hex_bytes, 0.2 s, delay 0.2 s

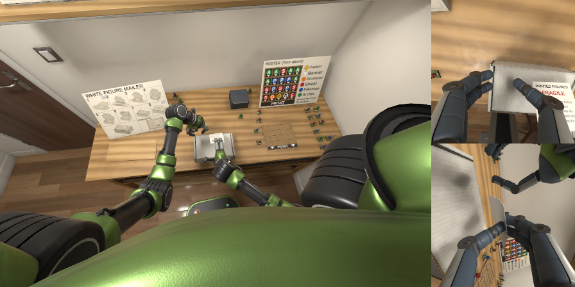R 13 782 359, -10 29 95, -4 -96 29, 0, tips 0 -3 143, 12 8 145, -12 8 146. L -100 813 431, -1 100 7, 99 0 10, 34, tips 0 26 145, 12 -25 147, -12 -25 146. Base. Head -12 66. Camera 949, 0 91 41, 100 0 0

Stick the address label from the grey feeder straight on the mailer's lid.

800800800800800800FFF800800800800800800800800800800800800800800800B9E800800800800800800800800800800800800800800
